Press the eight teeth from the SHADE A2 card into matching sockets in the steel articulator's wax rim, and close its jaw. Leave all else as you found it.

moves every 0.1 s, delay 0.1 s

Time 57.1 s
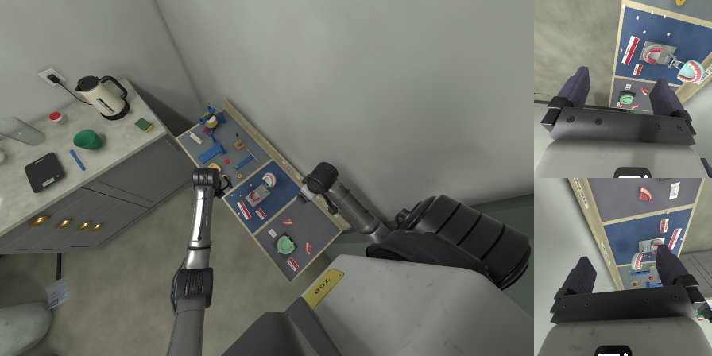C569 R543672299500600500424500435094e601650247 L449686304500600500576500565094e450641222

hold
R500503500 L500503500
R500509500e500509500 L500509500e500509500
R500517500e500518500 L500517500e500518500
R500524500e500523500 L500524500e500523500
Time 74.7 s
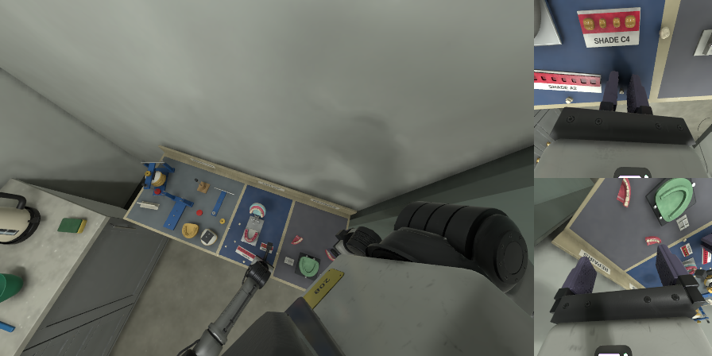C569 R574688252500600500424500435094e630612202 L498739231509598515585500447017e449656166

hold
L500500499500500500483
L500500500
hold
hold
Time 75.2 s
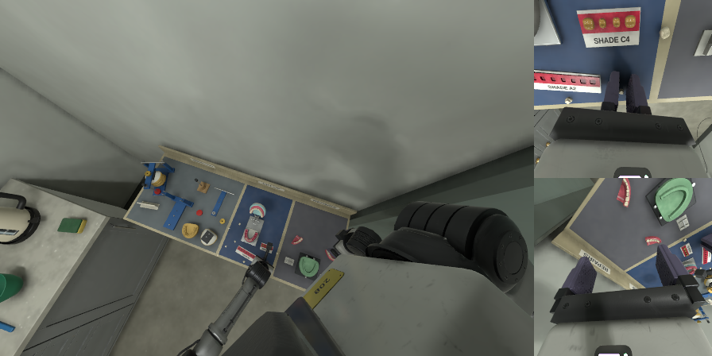C569 R574688252500600500424500435094e630612202 L498739231509598515585500447010e449656166

hold
hold
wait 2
L500495501
L499488503500501500500
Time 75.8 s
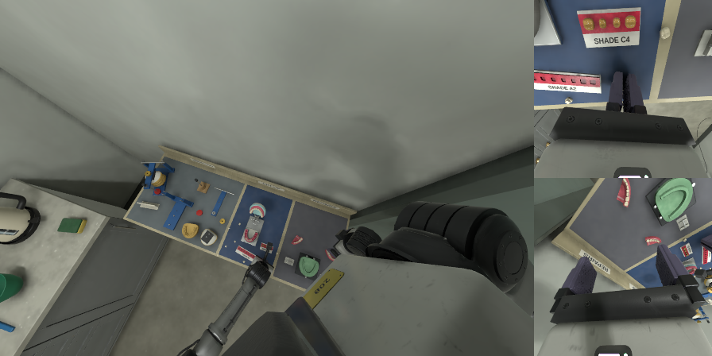C569 R574688252500600500424500435094e630612202 L498739231509598515585500447006e449656166

L495477512500504500500
L491469523500507500500
L486469537500511500500
L483476546500515500500
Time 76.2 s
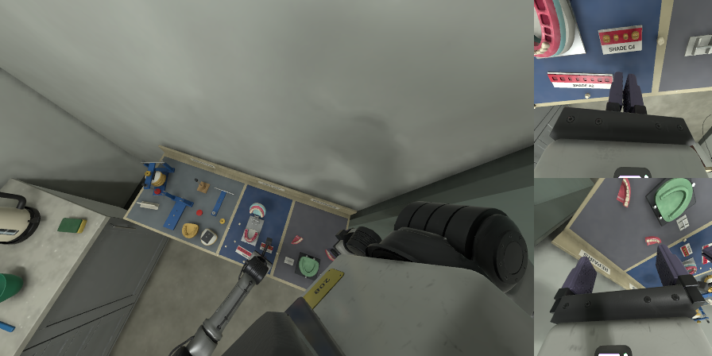C569 R574688252500600500424500435094e630612202 L495728238511598514581500441006e445654169

L483487548500516500500
L485497543500514500500
L489504530500510500500
L493506519500506500500
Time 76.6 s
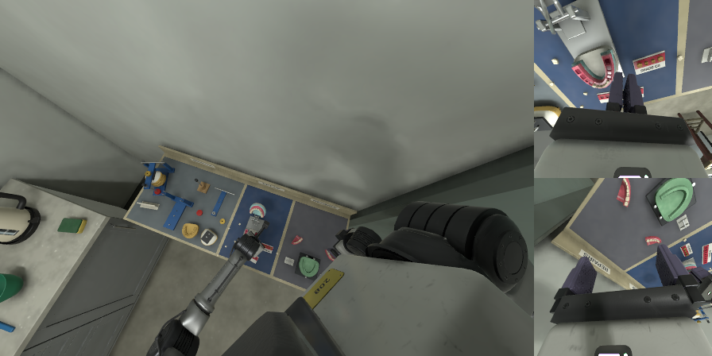C569 R574688253500600500424500435094e630612201 L488724256513598512566500425006e439652185

L497505508
hold
L500500500500500500500
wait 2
L500502500
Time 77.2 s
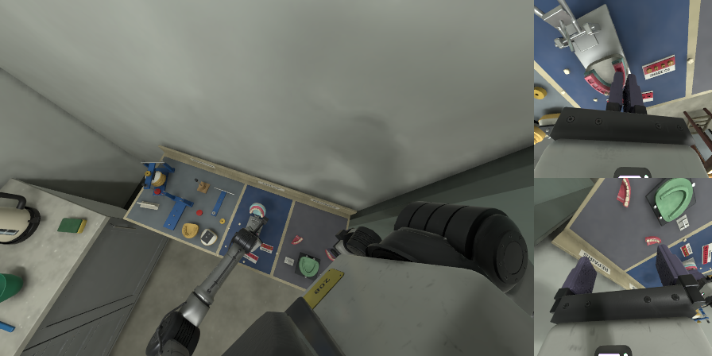C569 R574688252500600500424500435094e630612201 L487726260514598511563500423006e439651190

L500504500
L501506500
L501506500
L500505501
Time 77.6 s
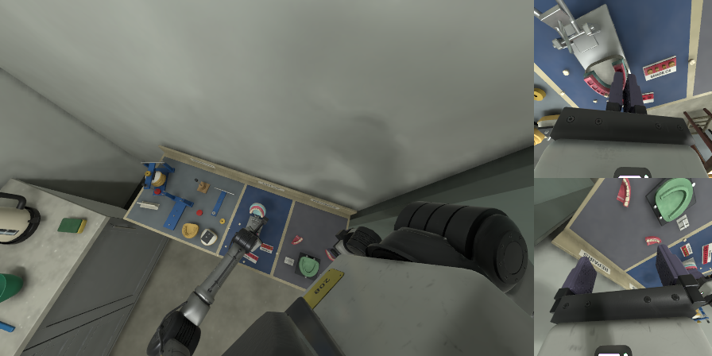C569 R574688252500600500424500435094e630612201 L487727260514598511563500423006e440651191

L499504501
L499503500
L500503500
L500503500
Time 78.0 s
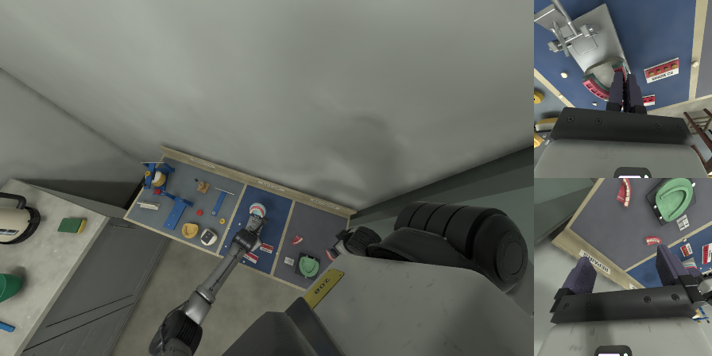C569 R574688253500600500424500435094e630612201 L487729260514598511563500423006e441652191

L500503500
L500503500
hold
hold
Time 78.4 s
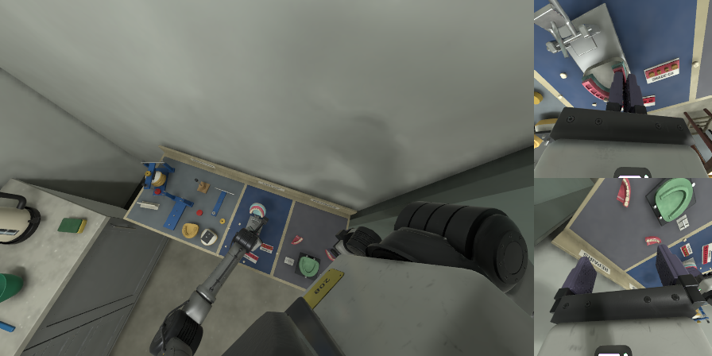C569 R574688252500600500424500435094e630612202 L487729260514598511563500423006e441652191

L500502499
L500501499500500500511
hold
hold
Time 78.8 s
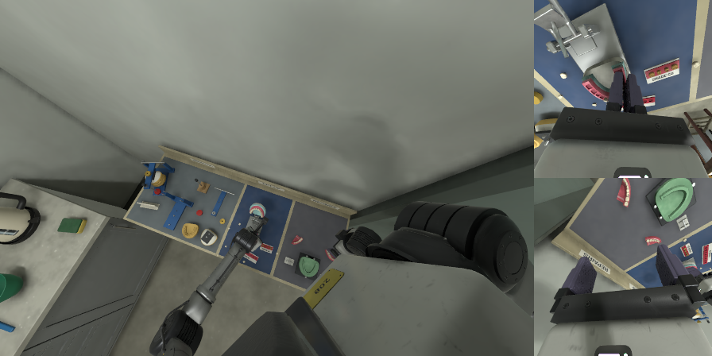C569 R574688253500600500424500435094e630612201 L487729260513598511563500423006e441652191

hold
L500500500
hold
hold
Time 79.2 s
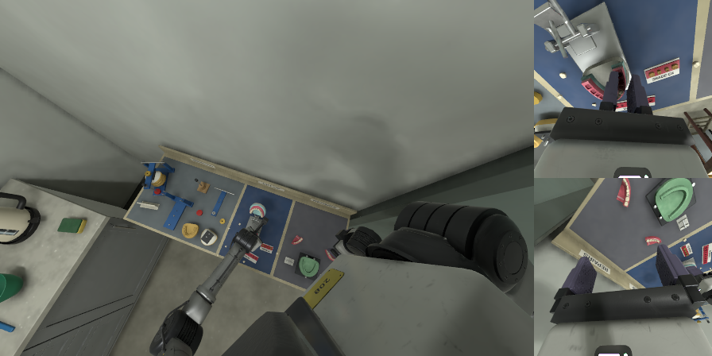C569 R574688252500600500424500435094e630612201 L487729260513599511563500423017e441652191

hold
hold
L499496500500501500500
L498490499500502500500
L491484497500507501500
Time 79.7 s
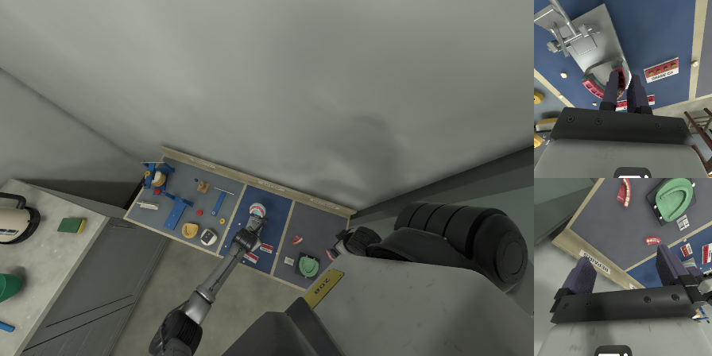C569 R574688252500600500424500435094e630612202 L487728260514598511563500422017e441652191

L483482493499513502500
L472490490499522502500
L463502486498530503500
L455515483498536504500
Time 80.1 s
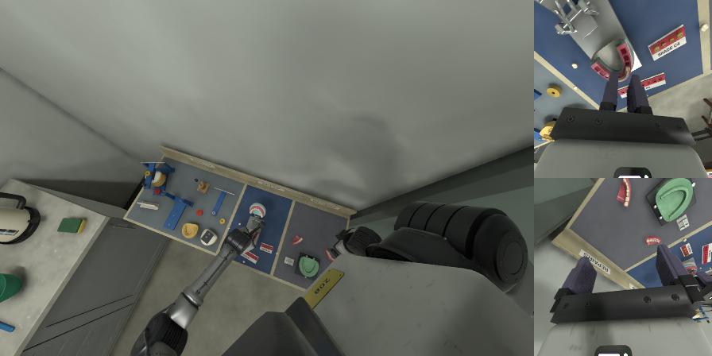C569 R574688253500600500424500435094e630612202 L478723257513599507542501409017e432648190

L452523482499538504500
L456524484499534504500
L464522487500527503500
L476516492500518502500
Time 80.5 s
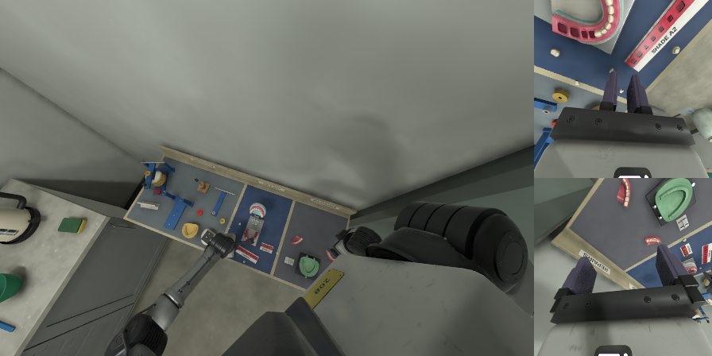C569 R574688252500600500424500435094e630612202 L460732250509600499493500400017e421641192

L486510494500511502500
L494504498
L499502499500502500500
L500500500
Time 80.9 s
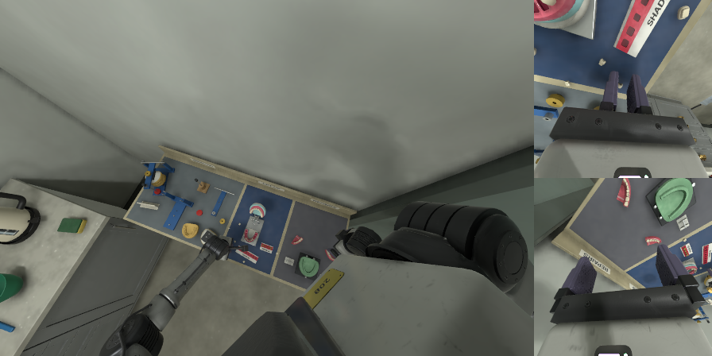C569 R574688252500600500424500435094e630612201 L454736248507600498479500402017e420639192

hold
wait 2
L500502500500502500500
L500504501500504500500
L500508501
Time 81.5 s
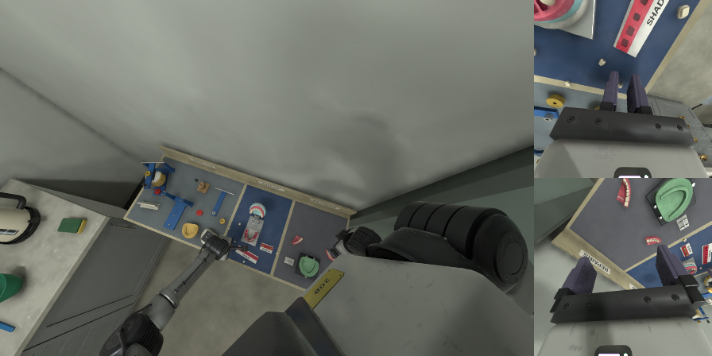C569 R574688252500600500424500435094e630612202 L454736248507600498478500403017e420639192

L499510500
L500509499
L500505500
L500502501
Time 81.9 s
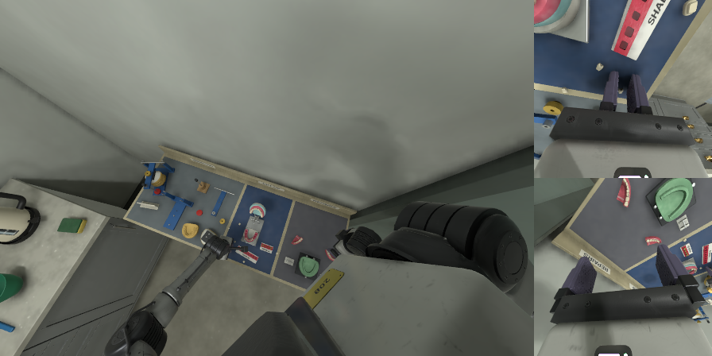C569 R574688252500600500424500435094e630612202 L454739248507600498475500403017e421640194

hold
hold
L500500500500501500483
hold
L500500500
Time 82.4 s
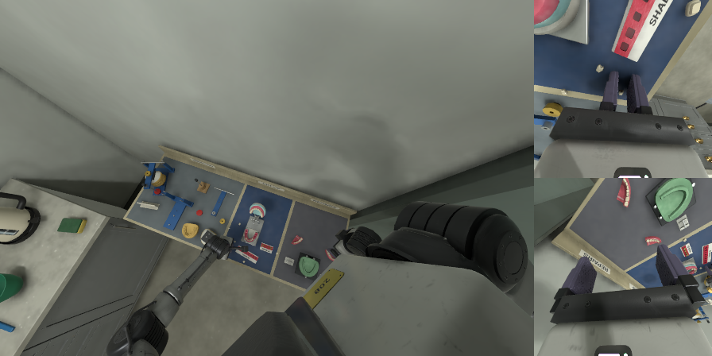C569 R574688252500600500424500435094e630612201 L454740248507600498475500403017e422640194

hold
hold
hold
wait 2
L504495499500497500500
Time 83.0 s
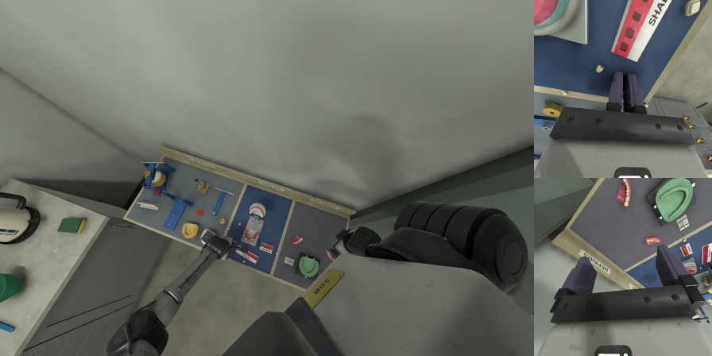C569 R574688252500600500424500435094e630612202 L454740248507600498474500403006e422640194

L509489497500493500500
L516484495500486500500
L523482493500480500500
L530487490500475500500
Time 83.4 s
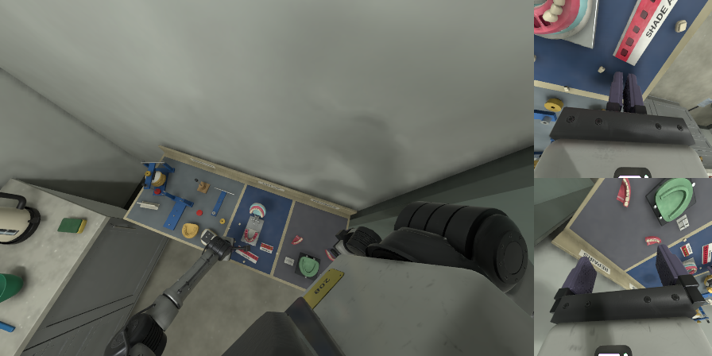C569 R574688252500600500424500435094e630612202 L458736247507600499485500401006e421641191

L536494488500471500500
L538499487501468497500
L538499488502467494500
L535498487506468488500
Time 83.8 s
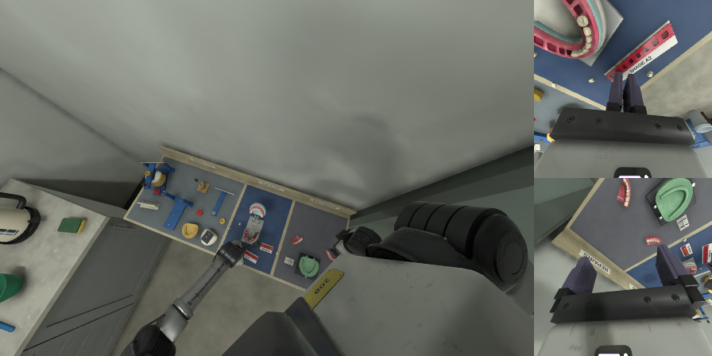C569 R574688253500600500424500435094e630612201 L472732242508600502525500403006e427646183

L535497487511468482500
L534497485516468478500
L533496485522470476500
L528495485526473477500
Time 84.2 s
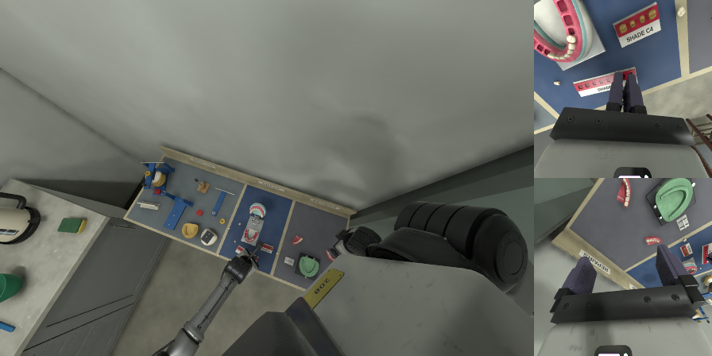C569 R574688252500600500424500435094e630612202 L487731237525594523566501425006e436650165

L522495486529478478500
L515496489530485480500
L508497491531491482500
L501498494531495484500
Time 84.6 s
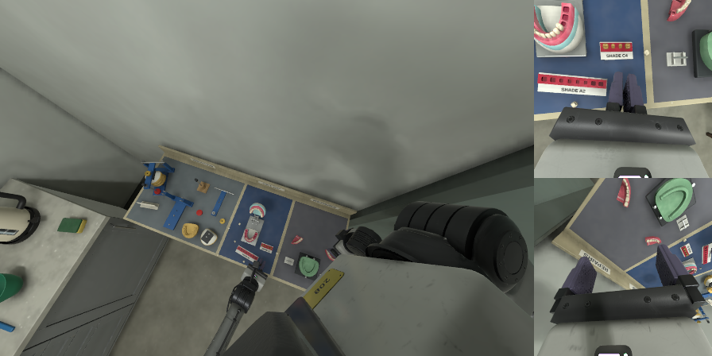C569 R574688252500600500424500435094e630612202 L497729231538565566587499451006e449650144

L498500495531498484500
L497504497527500486500
L498509497523500488500
L499510498516500492500
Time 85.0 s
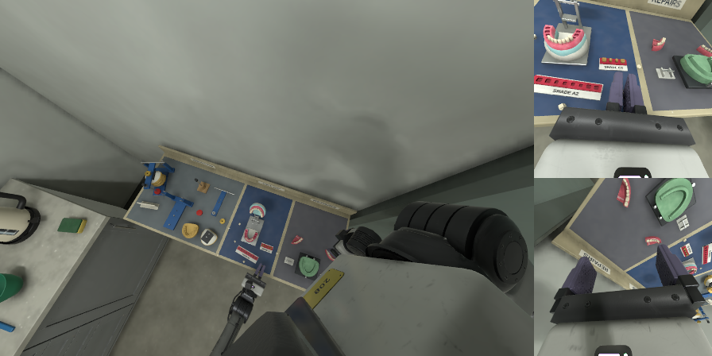C569 R574688252500600500424500435094e630612202 L496730229544523587589500455006e452653148

L500509499510500495500
L499506499505500498500
L500505499
L500504500
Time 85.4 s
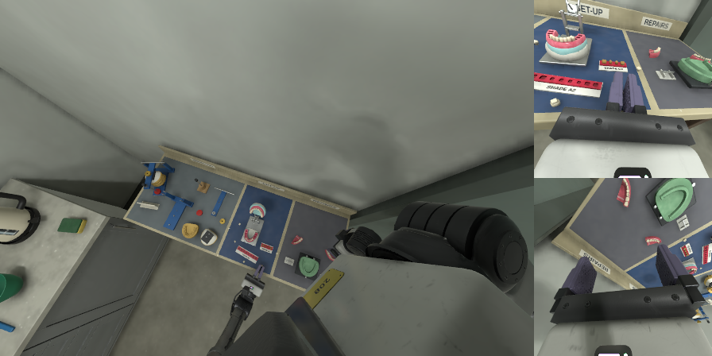C569 R574688253500600500424500435094e630612201 L496733228545504589589500455006e459657158

L500504500
L500503500
L500502500500500500511
hold
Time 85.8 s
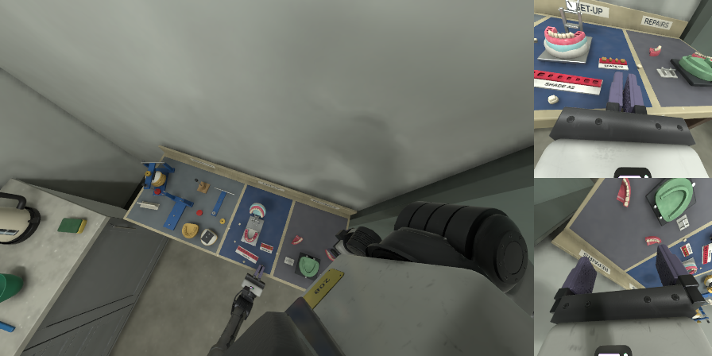C569 R574688252500600500424500435094e630612201 L496735228545503589589500455006e461657160

hold
hold
hold
hold
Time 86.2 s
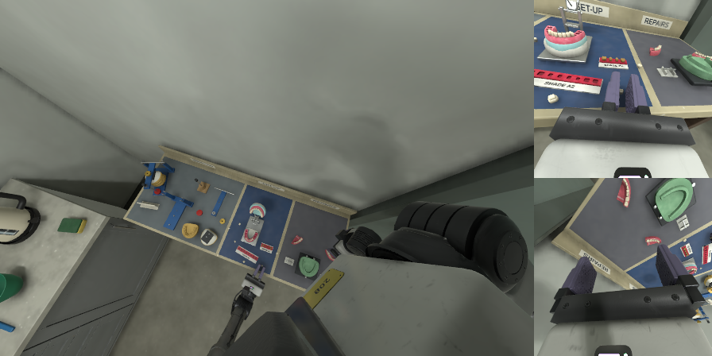C569 R574688252500600500424500435094e630612202 L496735228545503589589500455017e461658161

hold
hold
L500499500499500500500
L500498500498500501500
L500496501494500503500
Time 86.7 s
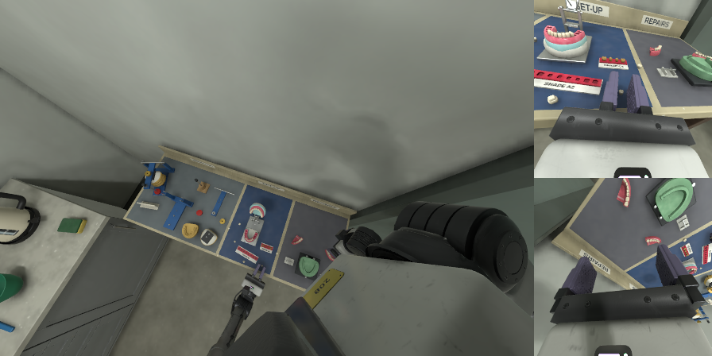C569 R574688253500600500424500435094e630612201 L496735228545504589589500455017e461657160

L501494501488500506500
L501495502481500510500
L501497502476500512500
L501500504472500515500
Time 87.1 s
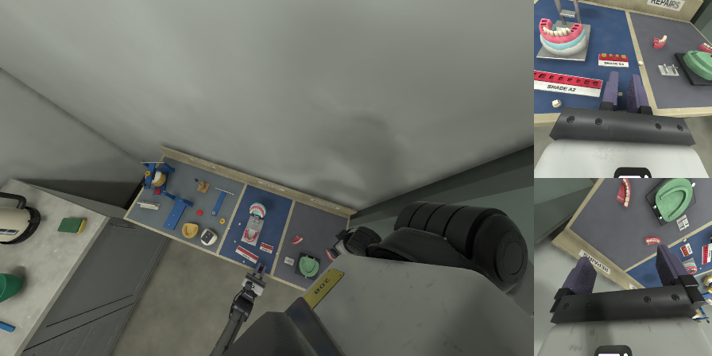C569 R574688252500600500424500435094e630612202 L496733229544527586589500455017e454654151

L503502503468500516500
L503504503467500517500
L502505502467500517500
L501505502467500517500
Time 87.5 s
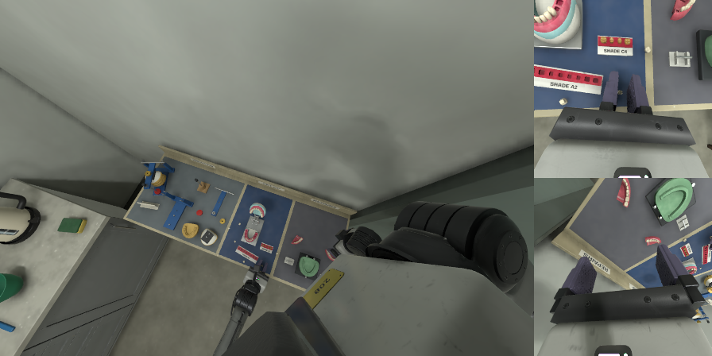C569 R574688252500600500424500435094e630612202 L497734231532570563589500454017e454651143

L500505501468500517500e520511520
L500505501473500515500
L500504501477500512500
L501503500484500508500
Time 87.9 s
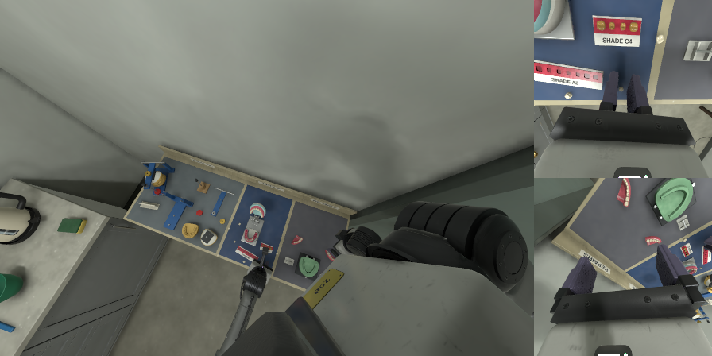C569 R574688253500600500424500435094e630612201 L497736231514595528589500454017e463655149

L500502500490500505500
hold
hold
hold
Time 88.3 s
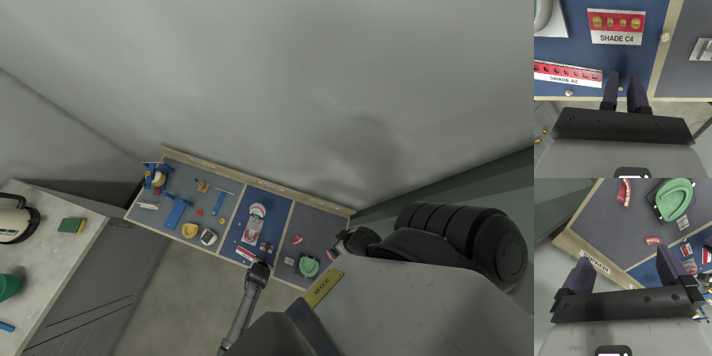C569 R574688252500600500424500435094e630612201 L498736231508598516589500454017e466657155

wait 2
L500503500500502500500
L500505499500504500500
L500506500
L499506500
hold
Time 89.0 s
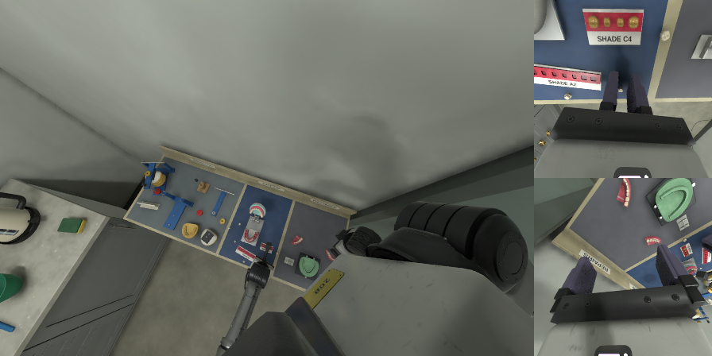C569 R574688252500600500424500435094e630612201 L498738231509598515587500451017e465657156

hold
L500500499500500500483
hold
hold
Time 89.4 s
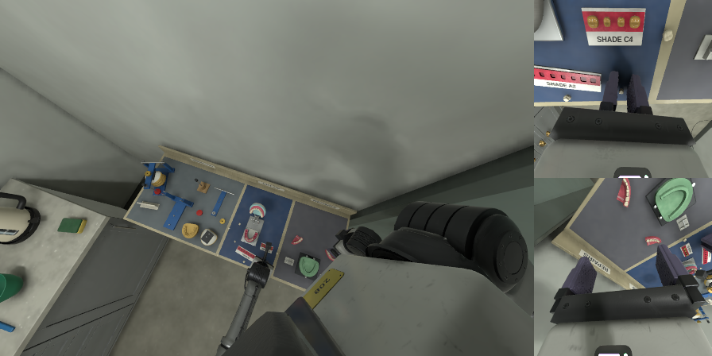C569 R574688252500600500424500435094e630612202 L498739231509598515587500451017e465657156

hold
hold
hold
hold
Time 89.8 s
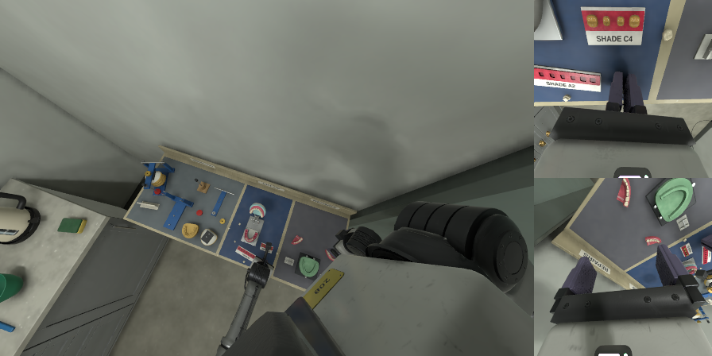C569 R574688252500600500424500435094e630612202 L498739231509598515587500451006e465657156

hold
L500495501
L498490503500499500500
L494481509500495500500
L489473517500489500500
L481470528500482500500
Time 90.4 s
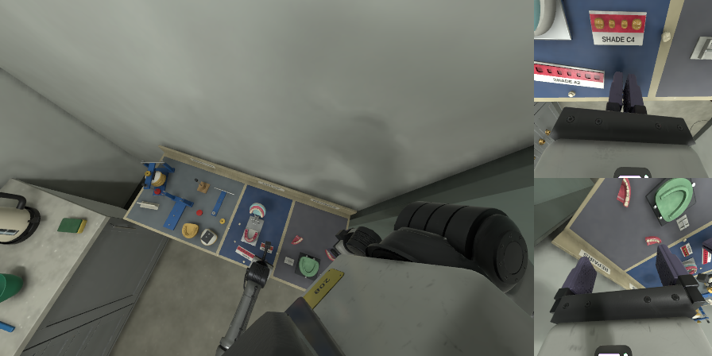C569 R574688252500600500424500435094e630612202 L496734232508598516589500454006e465657155

L475474538500477500500
L469483546500472501500
L467491549500469501500
L470498544500472500500
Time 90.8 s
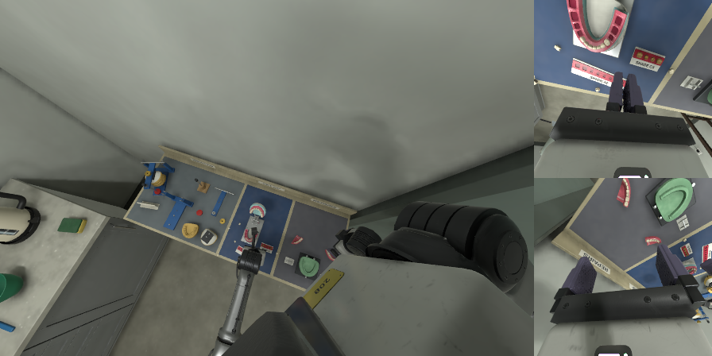C569 R574688252500600500424500435094e630612202 L486724247503598517599500484006e468659162

L475503535500477500500
L483506523500484500500
L490506514500490500500
L495503506
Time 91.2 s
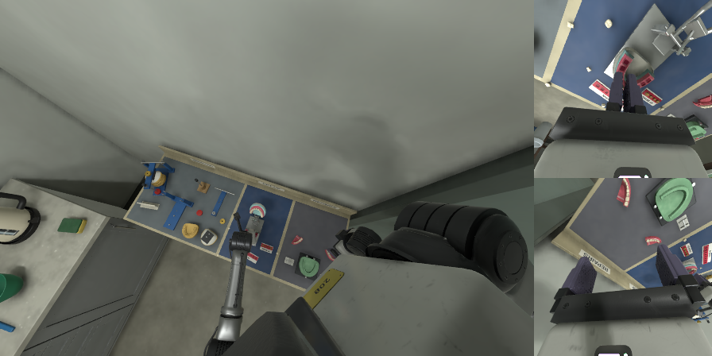C569 R574688253500600500424500435094e630612201 L476725262497599517598500518006e472660175

hold
L500501499500500500500
hold
L501500500
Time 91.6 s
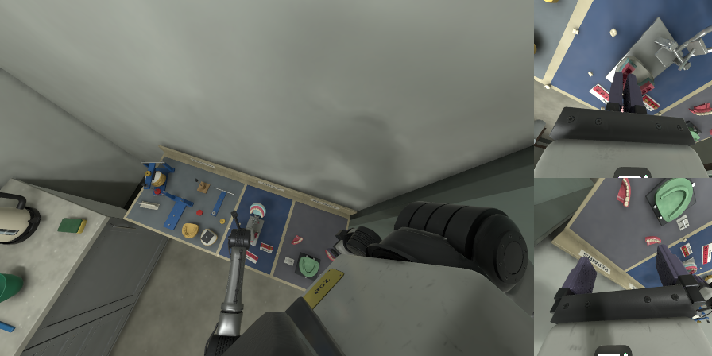C569 R574688252500600500424500435094e630612201 L474725264496598517598500522006e473660177

hold
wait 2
L500501501
hold
L500502502
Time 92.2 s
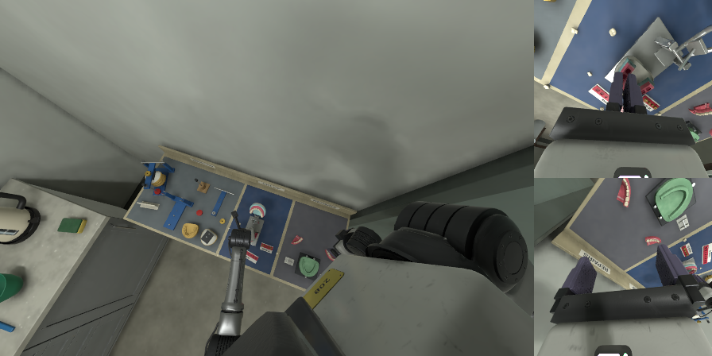C569 R574688252500600500424500435094e630612202 L475726264496599517598500522006e473660177

L500503501
L500504501
L500505500
L500505500
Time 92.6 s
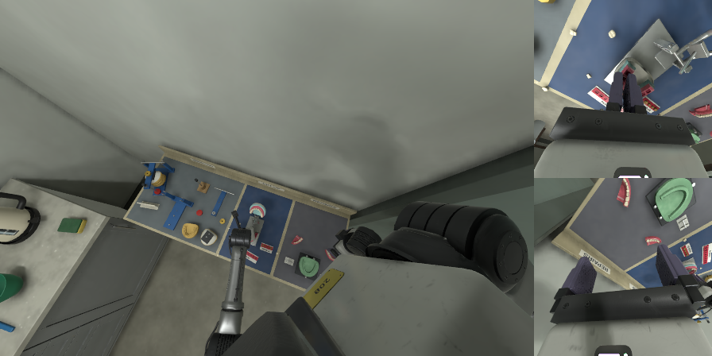C569 R574688252500600500424500435094e630612202 L475727264496599517598500522006e473660178

L500504500
L500503501
L500503501
L500503501
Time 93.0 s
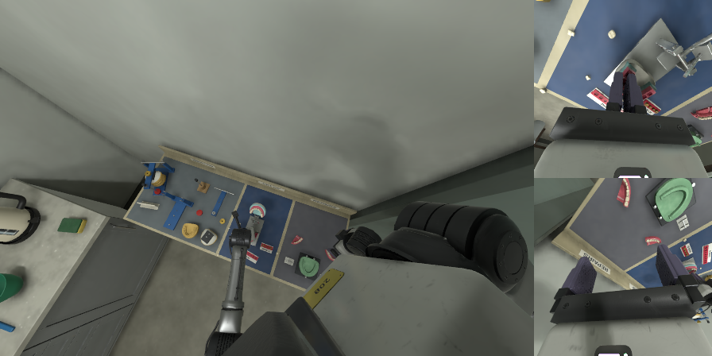C569 R574688252500600500424500435094e630612202 L475729264496599517598500522006e473660178

L500504501
hold
hold
L500502501
